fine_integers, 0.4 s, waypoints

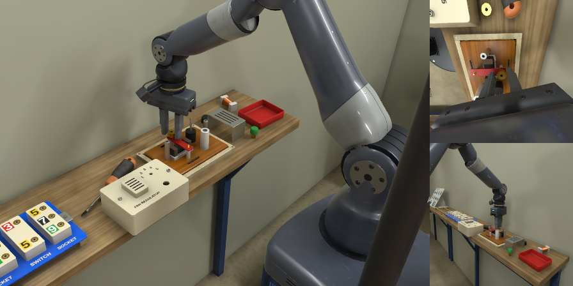R 559 102 69, 1 0 -100, 92 39 1, 28. Base. Camera -242 671 720, 61 -55 -57, -64 -76 4
55935,10156,6863,17348,26164,92,2763,0,0,0

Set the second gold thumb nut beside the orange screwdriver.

55926,10166,6869,27592,14990,142,2763,-24,2,0
